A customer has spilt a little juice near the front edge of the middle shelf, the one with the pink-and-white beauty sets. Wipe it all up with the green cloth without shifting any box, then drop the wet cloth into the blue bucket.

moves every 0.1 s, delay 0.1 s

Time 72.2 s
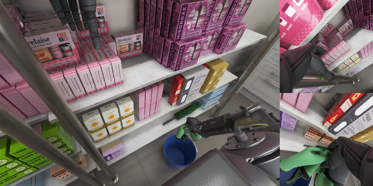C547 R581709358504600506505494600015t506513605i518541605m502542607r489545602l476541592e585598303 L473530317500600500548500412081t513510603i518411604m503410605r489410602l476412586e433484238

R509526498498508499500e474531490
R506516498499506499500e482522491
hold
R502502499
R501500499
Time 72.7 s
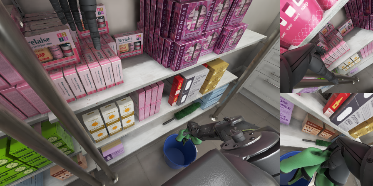C547 R583716358505600503512496599015t505514605i518540605m502542607r489545602l476541592e578606300 L473530317500600500548500412081t513510603i518411604m503410605r489410602l476412586e433484238

hold
R499499499500501500500
hold
hold
hold
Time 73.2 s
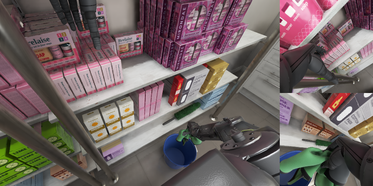C547 R583716358505600503513496599015t505514605i518540605m502542607r489545602l476541592e578607300 L473530317500600500548500412081t513510603i518411604m503410605r489410602l476412586e433484238

hold
hold
R500501499 L499501498
R500505499e498507500 L499505498e501506501
R500511499e499513500 L499512498e501513501
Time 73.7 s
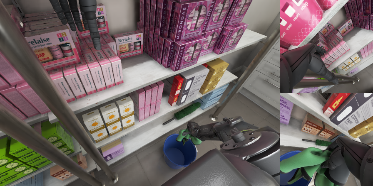C547 R583717358505600503513496599015t505514605i518540605m502542607r489545602l476541592e577607300 L473530317500600500548500412081t513510603i518411604m503410605r489410602l476412586e433484238

R500518499e500519501 L500519498e501520501
R500524499e497527499 L500525498e501524502
R500530499e490534496 L500530498e500526502
R501529499e492532497 L499529498e500526502
R500526499e496529499 L499526498e500526502
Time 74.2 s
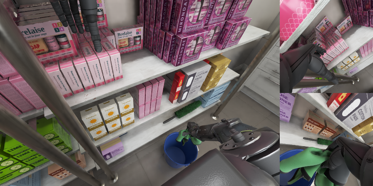C547 R583718357505600503513496599015t505514605i518540605m502542607r489545602l476541592e575609299 L473531317500600500548500412081t513510603i518411604m503410605r489410602l476412586e433484238

R500523500e499525501 L499524498e501526501
R500524500e499526500 L500524498e501526501
R500524499e499526500 L500525498e501526501
R500525499e498527500 L499525498e501526501
R500524499e499526500 L499525498e500526501
